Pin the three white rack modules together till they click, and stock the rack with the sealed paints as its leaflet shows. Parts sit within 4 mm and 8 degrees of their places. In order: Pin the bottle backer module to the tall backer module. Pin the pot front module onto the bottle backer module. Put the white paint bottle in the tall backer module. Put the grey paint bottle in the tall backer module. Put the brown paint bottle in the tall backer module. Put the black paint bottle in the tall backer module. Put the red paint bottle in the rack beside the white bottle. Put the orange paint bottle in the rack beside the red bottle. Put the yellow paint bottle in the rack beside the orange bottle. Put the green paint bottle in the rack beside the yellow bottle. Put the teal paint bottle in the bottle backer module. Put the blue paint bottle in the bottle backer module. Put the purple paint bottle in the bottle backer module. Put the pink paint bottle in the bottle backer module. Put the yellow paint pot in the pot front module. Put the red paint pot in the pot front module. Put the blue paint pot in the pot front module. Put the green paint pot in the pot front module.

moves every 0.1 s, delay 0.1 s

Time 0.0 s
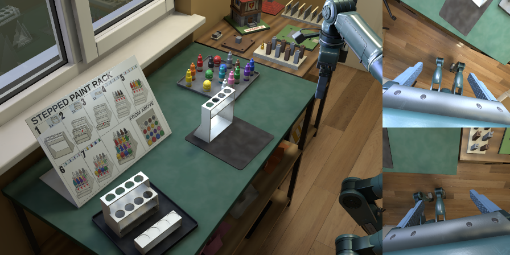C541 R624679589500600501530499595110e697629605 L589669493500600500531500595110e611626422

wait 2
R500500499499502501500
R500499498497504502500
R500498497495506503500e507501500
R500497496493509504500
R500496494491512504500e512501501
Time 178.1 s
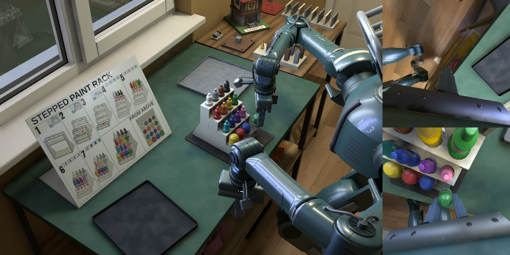C541 R557732528500600500506500600030e592681594 L531720423500600500403500525000e570658359

R489505499
R491505499
R494505500
R497505500
R499504500
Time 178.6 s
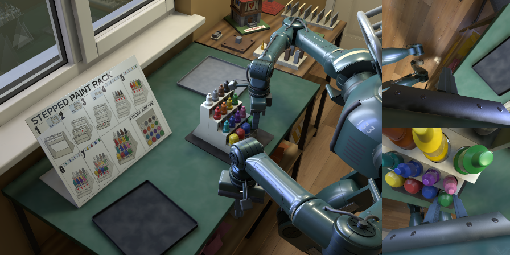C541 R552735528500600500507500600030e589682593 L531720423500600500403500525000e570658359

hold
hold
hold
R500500500500500500510
R500500500500500500505
hold
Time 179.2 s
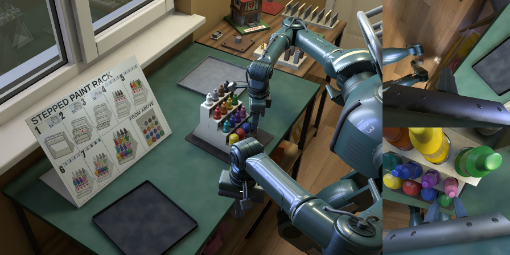C541 R552736528500600500507500600035e589682593 L531720423500600500403500525000e570658359

hold
R503498500
R508493500
R510483499
R507472498
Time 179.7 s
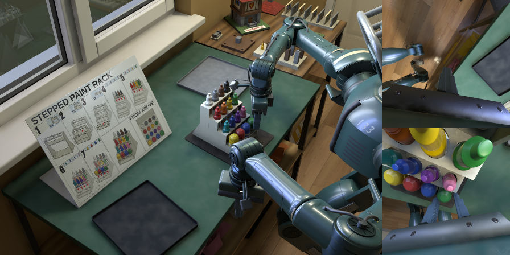C541 R555732527500600500507500600035e590681594 L531720423500600500403500525000e570658359

R507464492
R512459482e484481491
R517459474e477479487
R520461470
R518468473501500499510
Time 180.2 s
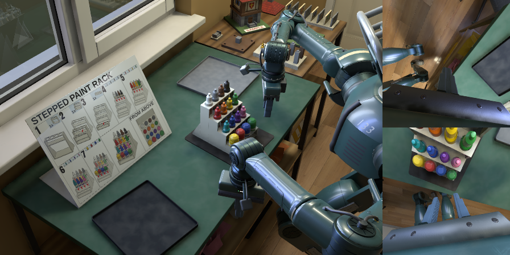C541 R562711517499600500507500600035e581672588 L531720423500600500403500525000e570658359

R514476479
R508486487
R504494495
R501499499
R500500500
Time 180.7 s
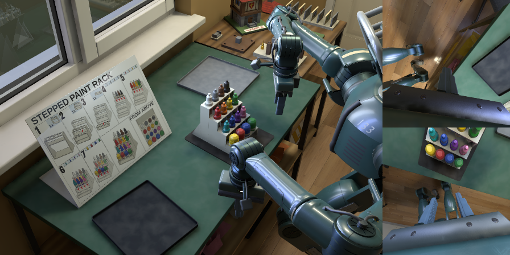C541 R566704511500600501507499600045e575667583 L531720423500600500403500525000e570658359

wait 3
L500500500500500500540
L500500500500500500540
L500500500500500500540
L500500500500500500537
hold
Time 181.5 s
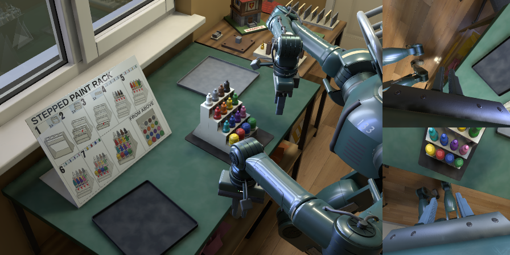C541 R566704511500600500507500600045e575667583 L531720423500600500403500525021e570658359

hold
hold
hold
hold
hold
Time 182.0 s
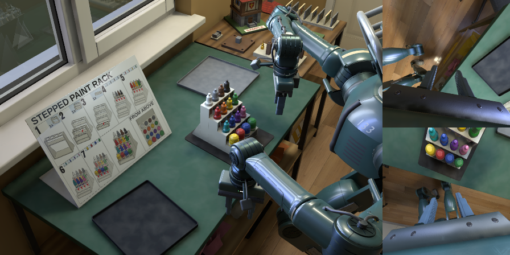C541 R566704511500600500507500600045e575667583 L531720423500600500403500525045e570658359

hold
hold
hold
hold
hold
